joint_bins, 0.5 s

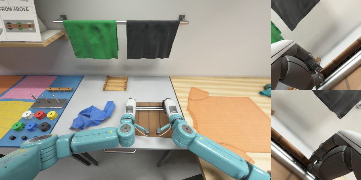R joints 26 37 -52 115 -35 -59 76, 545 -169 792, 61 0 -79, 79 0 61, 0, tips 16 42 123, 21 55 125, 4 53 123. L joints 51 18 -83 102 -33 -80 87, 546 18 793, 61 0 -79, -79 1 -61, 0, tips 15 -43 122, 21 -56 125, 4 -55 124. Torso joints 233. Base. Head 0 45. Camera 181 0 1290, 71 0 -71, 0 -100 0

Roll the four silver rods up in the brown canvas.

120 130 128 136 118 125 131 0 128 128 128 128 128 128 128 128 128 123 129 126 135 120 121 128 0 128 128 128 128 128 128 128 128 128 128 128 128 128 128 128
